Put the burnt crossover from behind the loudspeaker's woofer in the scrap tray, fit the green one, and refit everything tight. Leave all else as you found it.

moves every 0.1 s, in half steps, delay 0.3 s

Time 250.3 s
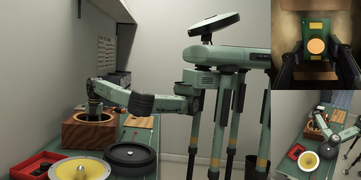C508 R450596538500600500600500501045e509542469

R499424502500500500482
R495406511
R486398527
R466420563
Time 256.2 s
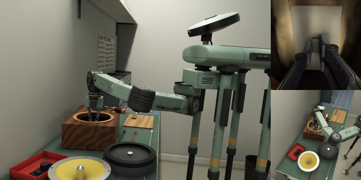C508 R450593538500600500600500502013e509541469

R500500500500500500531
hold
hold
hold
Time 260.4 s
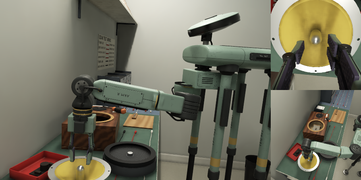C508 R460590433499600500600501502044e548541449

R500532500
R500518500
R500506500
hold
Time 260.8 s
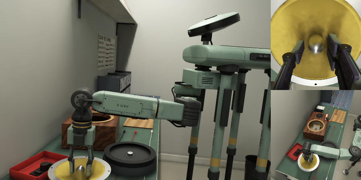C508 R460599433499600500600501502044e549546449

R500500500500500500474
hold
hold
hold
hold
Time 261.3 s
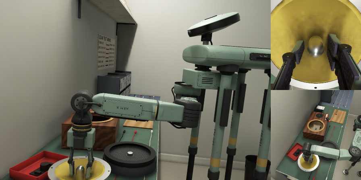C508 R460599433499600500600501502042e549546448

hold
hold
hold
hold
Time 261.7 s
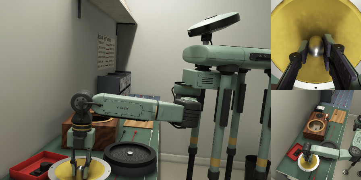C508 R460599433499600500600501502027e549546449

hold
hold
hold
R502480501
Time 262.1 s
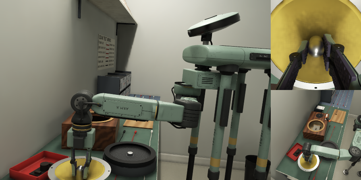C508 R460599433499600500600501502027e549546449

R501456502
R497418518
R497388541
R494390577
R492406608
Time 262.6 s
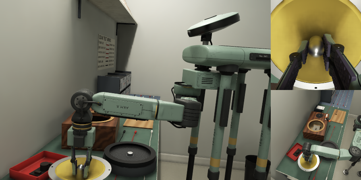C508 R460595433500600500600500502027e549543449

R488426627
R490430630
R491434634
R489440632
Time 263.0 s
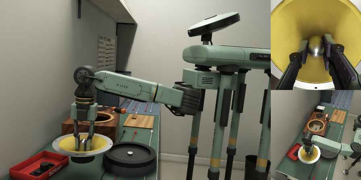C508 R459576450499600500600501502027e547533452

R488452636
R489462640
R490470644
R489474640
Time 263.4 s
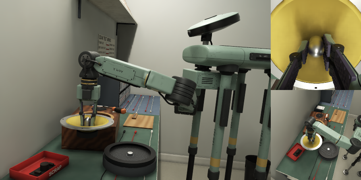C508 R456566473499600500600501502027e542527455

R488476644
R488478644
R490478644
R491486632
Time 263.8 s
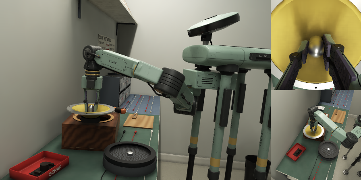C508 R454560506500600500600500502027e528519464

R492520597
R496558553
R498572516
R499560502
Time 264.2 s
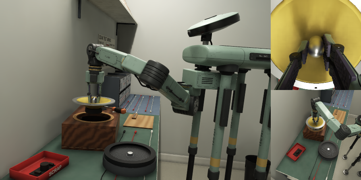C508 R452558531500600500600500502027e518515473

R501550498
R502542499
R501526498
hold
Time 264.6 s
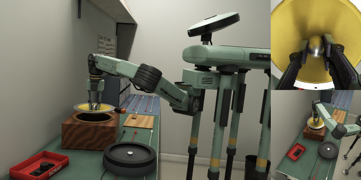C508 R451572538500600500600500502027e513521473

hold
hold
hold
hold
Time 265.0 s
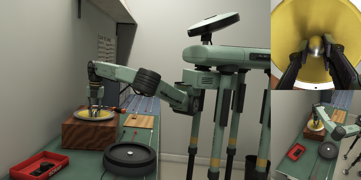C508 R451578538500600500600500502027e513523472

R500498500
R500506500
R500510500
R501506498
hold
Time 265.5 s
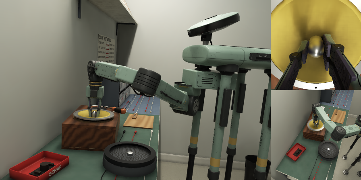C508 R451579538499600500600501502027e513524472

hold
hold
R501490502
R501488502
hold
